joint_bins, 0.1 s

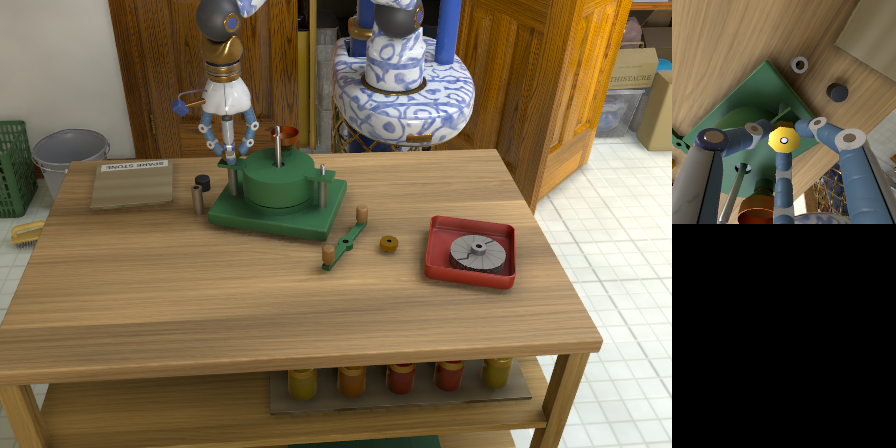R joints 36 40 -12 76 9 65 129, 463 -374 123, 1 1 -100, -100 -4 -1, 28, tips 0 -23 146, 19 10 147, -19 11 147. Torso joints 522. Base. Camera 1572 -288 761, -80 8 -59, 9 100 2

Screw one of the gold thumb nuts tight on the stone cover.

128 128 127 128 129 128 132 53 128 127 128 129 128 128 127 129 128 128 128 128 128
